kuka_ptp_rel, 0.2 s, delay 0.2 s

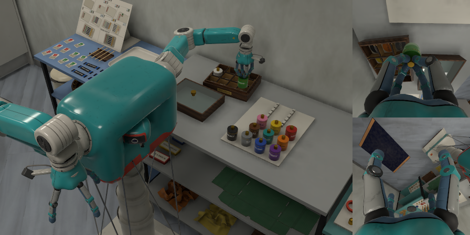R joints 9 147 3 85 -34 103 92, 309 -459 1306, 0 0 -100, 0 100 0, 126, tips 0 -73 123, 72 0 123, 0 72 123, -72 0 123. L joints -47 67 56 103 -98 101 -62, 147 678 965, 1 0 -100, 72 -70 1, 10, tips 0 11 123, 12 0 123, 0 -12 123, -12 0 122. Torso joints 453. Base. Camera 916 -810 2109, -48 59 -65, 80 60 -3

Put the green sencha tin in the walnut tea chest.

L: PTP_REL {A1 -1.04, A2 -0.37, A3 0.80, A4 -6.99, A5 -0.92, A6 -1.27, A7 -7.66}
L: GRIP(0.0)
